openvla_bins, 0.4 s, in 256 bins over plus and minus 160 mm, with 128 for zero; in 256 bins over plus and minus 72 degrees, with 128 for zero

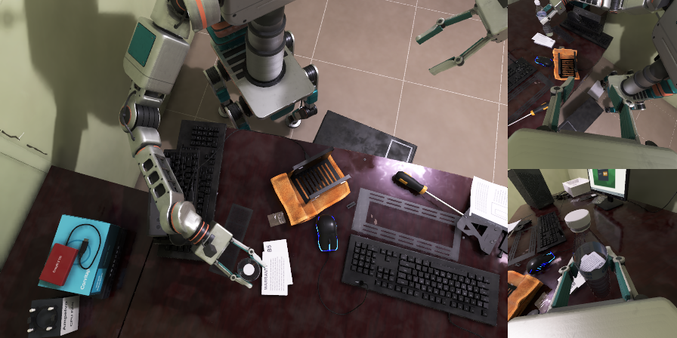R -4 292 935, 74 62 26, -58 78 -23, 55. L 434 -285 812, -69 35 64, -22 -93 28, 80. Camera 1111, 0 -28 -96

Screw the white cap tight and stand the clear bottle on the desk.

128 128 130 128 128 128 91 128 128 128 128 128 128 142
